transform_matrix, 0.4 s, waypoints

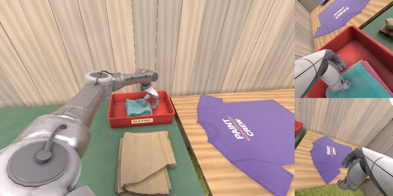R 557 -255 282, 12 13 -98, 97 19 14, 48, tips 13 19 134, 25 83 136, 6 83 136, -12 83 131. L 720 500 56, -22 22 -95, -66 68 31, 40, tips 14 -22 134, 25 -79 135, 7 -79 136, -12 -79 131. Base. Head 38 35. Camera 126 54 658, 64 50 -58, 61 -79 0
right matrix: -0.209 0.970 0.120 0.557 0.973 0.194 0.128 -0.255 0.101 0.144 -0.984 0.282; gripper: 0.048; thumb: 0.013 0.019 0.134; index: 0.025 0.083 0.136; middle: 0.006 0.083 0.136; ring: -0.012 0.083 0.131
left matrix: -0.718 -0.662 -0.216 0.720 -0.696 0.683 0.222 0.500 0.001 0.309 -0.951 0.056; gripper: 0.040; thumb: 0.014 -0.022 0.134; index: 0.025 -0.079 0.135; middle: 0.007 -0.079 0.136; ring: -0.012 -0.079 0.131
base: 0.000 0.000 0.000
head: 0.657 0.620

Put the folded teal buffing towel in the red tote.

right matrix: -0.209 0.970 0.120 0.557 0.973 0.194 0.128 -0.254 0.101 0.143 -0.985 0.282; thumb: 0.014 0.020 0.134; index: 0.025 0.082 0.135; middle: 0.006 0.082 0.135
left matrix: -0.718 -0.671 -0.184 0.725 -0.696 0.693 0.190 0.494 0.000 0.264 -0.964 0.061; thumb: 0.014 -0.023 0.134; index: 0.025 -0.080 0.135
